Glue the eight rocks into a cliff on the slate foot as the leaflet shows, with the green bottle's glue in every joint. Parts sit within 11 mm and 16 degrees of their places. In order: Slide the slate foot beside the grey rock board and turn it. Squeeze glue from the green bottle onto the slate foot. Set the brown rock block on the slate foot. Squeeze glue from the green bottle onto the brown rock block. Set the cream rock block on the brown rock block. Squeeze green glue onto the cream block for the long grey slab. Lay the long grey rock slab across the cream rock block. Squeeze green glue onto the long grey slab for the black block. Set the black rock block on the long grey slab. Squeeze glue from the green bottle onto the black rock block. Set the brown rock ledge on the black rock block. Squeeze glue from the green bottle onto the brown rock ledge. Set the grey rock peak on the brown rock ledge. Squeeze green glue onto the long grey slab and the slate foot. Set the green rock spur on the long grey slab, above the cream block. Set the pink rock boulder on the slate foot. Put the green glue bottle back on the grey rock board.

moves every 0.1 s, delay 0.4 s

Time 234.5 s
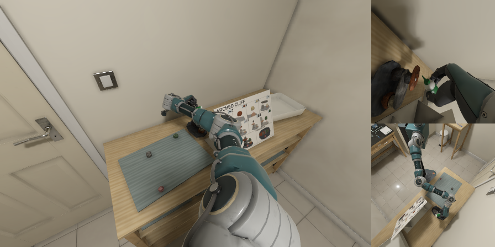C541 R512628427573568505502490599025t516527624i524567625m506568625r490543556l478542551e535588341 E443541

R466504482509505527500
R468504483509505528500
R470505483509505528500
R471506484509505528500e507516488
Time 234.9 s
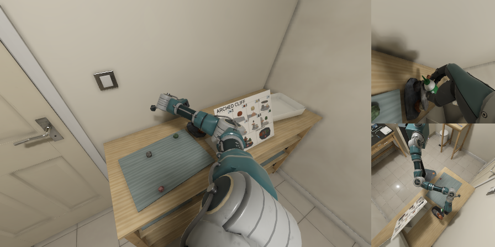C541 R495630420541591512515480597025t516527624i524567625m506568625r490543556l478542551e538591339 E443541

R471506484509506527500t500515496e506518487
R472506484509506527500
R473507485510505528500
R473509485510505528500
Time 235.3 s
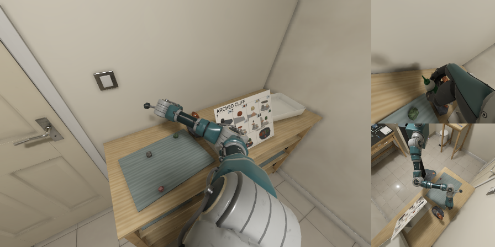C541 R480633414502597523531478592025t516527624i524567625m506568625r490543556l478542551e541597335 E443541

R473511485509505527500
R472514485509505527500
R471518484510505528500e486532469
R469524484510505527500e479532466
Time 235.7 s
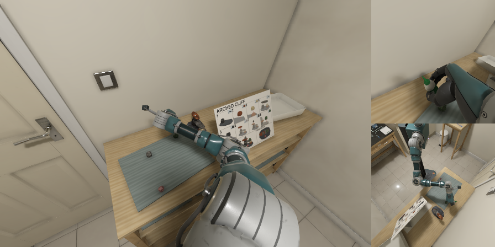C541 R466636408466587537547482586025t515527624i524567625m506568625r490543556l478542551e543606328 E443541

R469528484509505525500e472531465
R474527486507504520500
R482521490505502513500
R492511494503501507500
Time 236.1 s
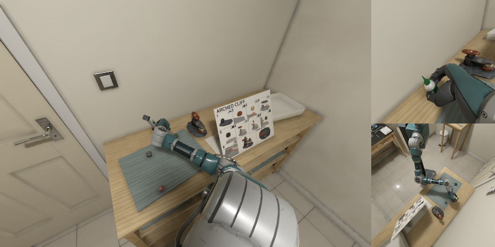C541 R452642402438561550558492581025t515527624i524567625m506568625r490543556l478542551e539620316 E443541

hold
R501499499
hold
hold
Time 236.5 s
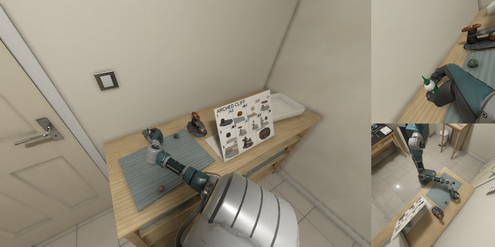C541 R442652398428539557563501578025t515527624i524567625m506568625r490543556l478542551e529631303 E443541

hold
R500500499499500499500
R500501499498500499500
R500502499498500498500
R499503499498500498500
R499503499
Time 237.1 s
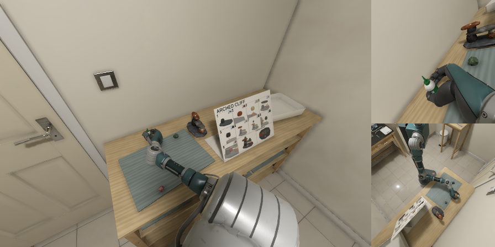C541 R442652398428538558563502578025t515527624i524567625m506568625r490543556l478542551e528632302 E443541

R500504499499500499500
R501504498
R501504498500500500500
R500504499
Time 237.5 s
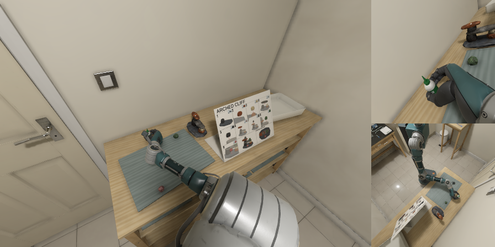C541 R441653398429542556563502578025t515527624i524567625m506568625r490543556l478542551e527631303 E443541

R500504499
R500504499t500508498i499496499m500497499
R501499499t499500500i499500500m499500500
Rt499499500i500501500m500501500
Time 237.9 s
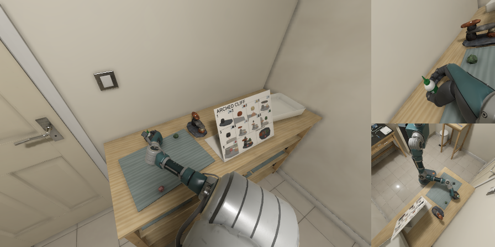C541 R442655398429543556563503578025t515527624i524567625m506568625r490543556l478542551e527632303 E443541

Rt500499500i500502500m500502500
Rt500499500i500502500m500502500
Rt500498500i500503500m500503500
Rt500492500i500508500m500507500r500498504l500499503
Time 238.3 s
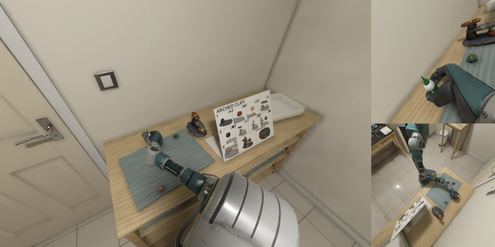C541 R441656398429542556563502578026t515526624i524567625m506568625r490543556l478542551e526632303 E443541

Rt500492500r500499504
R501498498r500498507l501498506
R508492492500499499500l500499503
R516483486500498498500r500500503l500500503
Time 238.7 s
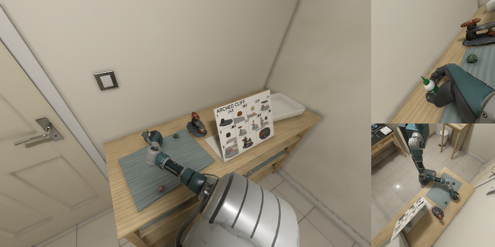C541 R442656398429543556563503578032t515524624i524570625m506572625r490543556l478542551e526632303 E443541

R521470482499494494500t500499500r500500502l500500502e538490507
R520461480498489489500r500500502e546479519
R511469477497484485500e542472525
R502486474496481482500i500501500m500501500r500500502l501500501
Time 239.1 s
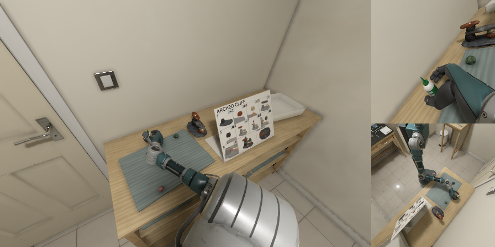C541 R444654396429543555562502578045t515517624i524577625m506577625r490541563l478540556e529632302 E443541

R497498472495480480500
R496504472495480479500
R496507473496480480500l500499501
R496508474496481481500
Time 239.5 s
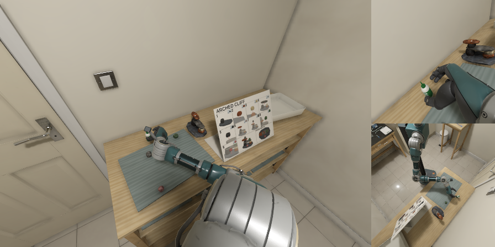C541 R450642387429557541548495588046t515516624i524577625m506577625r490541565l478540558e545625308 E443541

R496510477496485484500e503480518
R497511481497489489500e501487512
R499507488499493494500
hold
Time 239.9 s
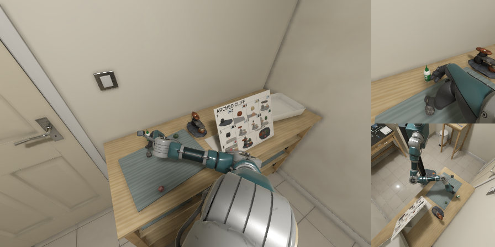C541 R449645375441579518518491598046t515516624i524578625m506578625r490541566l479539559e553613317 E443541

hold
hold
hold
hold
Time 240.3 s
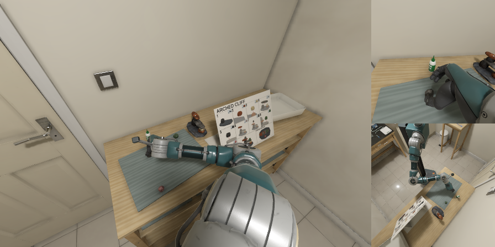C541 R449649368452587508503493600047t515516624i524578625m506578625r490541566l478539560e554608323 E443541

R499499499
R499500499
hold
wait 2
R500500499
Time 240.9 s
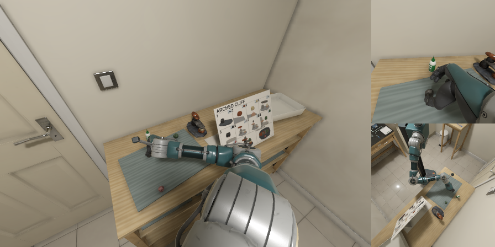C541 R449649368452587508503493600047t515516624i524578625m506578625r490541566l478539560e554607323 E443541

R500502499
R500504499
R500505499
R500505499
R501505499
R501505499
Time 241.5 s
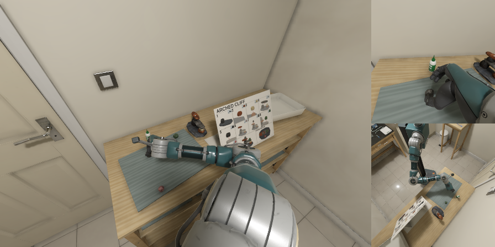C541 R448650368452587508503493600047t515516624i524578625m506578625r490541566l478539560e553608322 E443541

R500505499
R500504499
R500504499
R500505499
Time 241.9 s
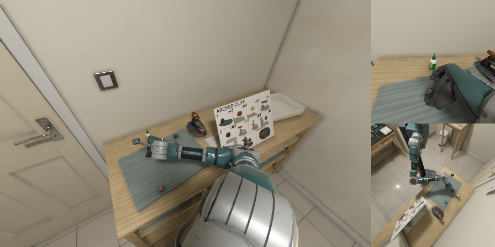C541 R448652368452587508503493600047t515516624i524578625m506578625r490541566l478539560e553609322 E443541

R500505499
R500505499t500504500i500496500m500495500
R500505498i500498500m500498500r500500499
R500504498t500501500r500499500
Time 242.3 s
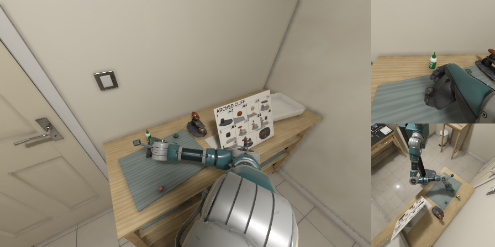C541 R448655368452587508503493600047t515516624i524578625m506578625r490541566l478539560e553610321 E443541

R500504499t500502500i500499500m500498500
R501505499t501508499i500496500m500495499r500500499l501500499
R501505499t500501500i500499500m500499500r500501500l501500500
R500504499i500499500m501500500r500501500
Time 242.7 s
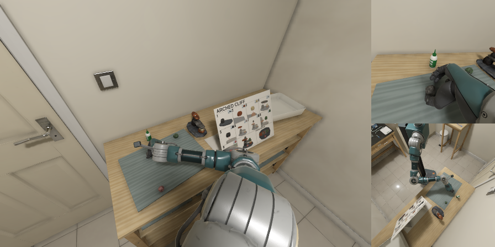C541 R448657368452587508503493600041t515519624i524575625m506575625r490541566l478539559e552611320 E443541

R500501499m500501500r500500501
hold
Rt500502500i500498500m500498500
Rt500505500i500495500m500495500
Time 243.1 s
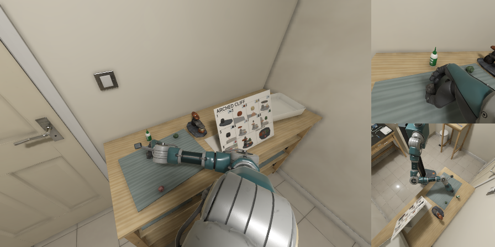C541 R448660368452587508503493600034t516523624i524573625m506572625r490540566l479539559e552612319 E443541

hold
Rt500504500i500495500m500495500
Rt500504500i500495500m500495500
Rt500504500i500495500m500495500
Rt500499500i500495500m500498500
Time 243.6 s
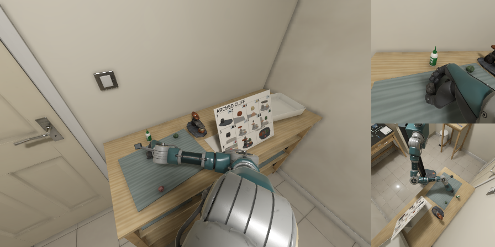C541 R448660368452587508503493600034t515522624i524571625m506571625r490540566l479539559e552612319 E443541

Rt500506499i499498499m500498499r500500499
Rt501513497i499496499m500496498r500500497l500500498
Rt502520495i499494498m500494497
Rt501517495i499493498m500493497r500500497l501500497
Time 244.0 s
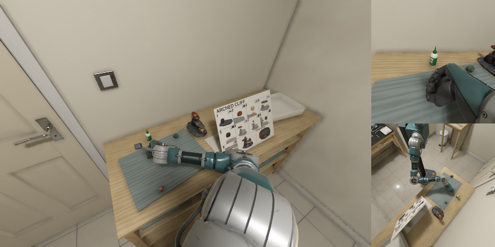C541 R448660368452587508503493600025t515526625i524566626m506566625r490540566l479539559e552612319 E443541

Rt501517495i499490497m499491497r500500497
Rr500500497l501501497
Rr500500497
Rr500500497l500500498
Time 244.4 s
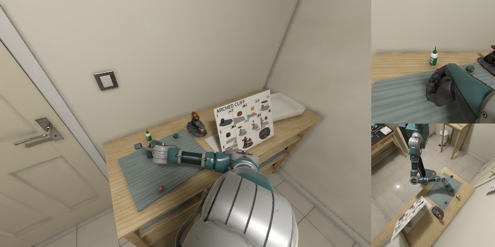C541 R448660368452587508503493600023t515527624i524566626m506565625r490540564l479539558e552612319 E443541

R500498499l500500498
R500487499500501500500m500492497r500501497l500500498
R501472500500503500500e502489509
R507460505500508500500e502486512
R516456512500513500500r499501499l500501499e503486511
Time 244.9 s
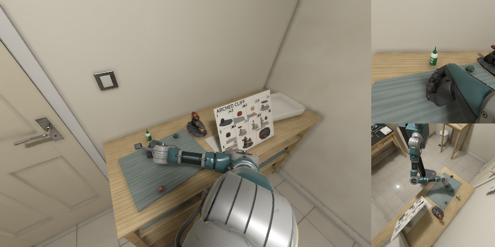C541 R448660368452587508503493600022t515528624i524565625m506565625r490540560l479540554e552612319 E443541

R529464524500518500500e506487508
R540477535500521499500e510487505
R546487540500522499500r500501499l500501499e510489502
R547490540501522500500e509491501
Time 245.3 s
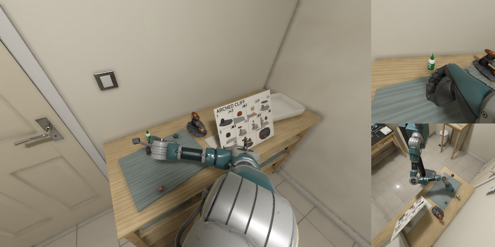C541 R450650370452587510508493599022t515528624i524565625m506565625r490541557l479540552e553609322 E443541

R547492540501523500500e506493502
R546492541501523499500e501494504
R546491541500523499500e497496505
R546491540500524499500e493497506
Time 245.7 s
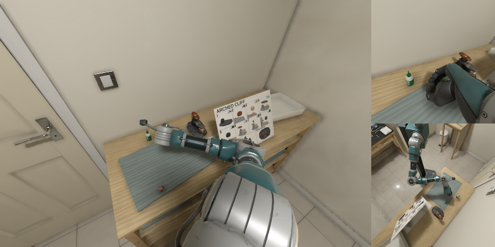C541 R465639384457587523537493593022t515528624i524565625m506565625r490542557l478541551e556604324 E443541

R546491540501525499500e489497508
R546492540501525500500e485496511
R545495539501522500500e484496511
R542498537501519499500e484495511
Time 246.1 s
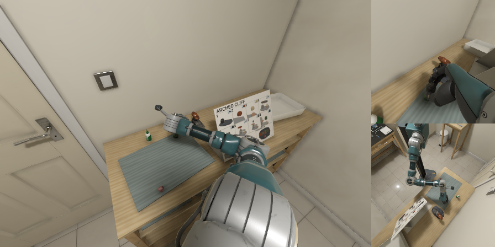C541 R485636403468587536565493575022t515528624i524565625m506565625r490542556l478542551e557601325 E443541

R534502530501513499500
R524503521500507499500
R513502510
R504500502501501500500
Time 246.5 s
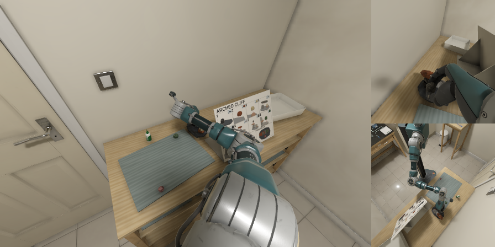C541 R505633421483587545587492548022t515528624i524565625m506565625r490542556l478542551e552600329 E443541

hold
hold
hold
R500501498
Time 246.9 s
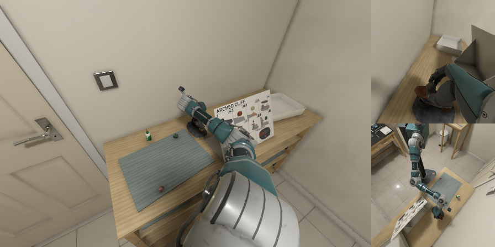C541 R516635431489588547593492536022t515528624i524565625m506565625r490542556l478542551e548598332 E443541

R500503498500499500500
R501504498
R501503498
R500503498
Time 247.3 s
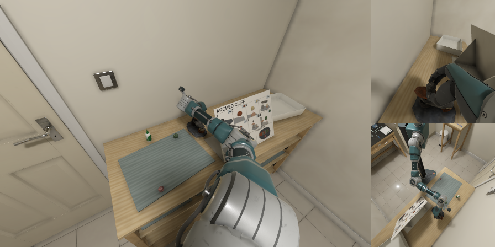C541 R516635432490587548593492536022t515528624i524565625m506565625r490542556l478542551e548598332 E443541

R500504497500499500500
R500503498
R501502498
R500502498
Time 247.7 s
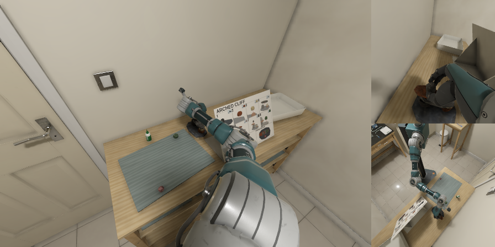C541 R516637431489587548593492537022t515528624i524565625m506565625r490542556l478542551e548599331 E443541

R500502498
R500503499
R500499498
hold
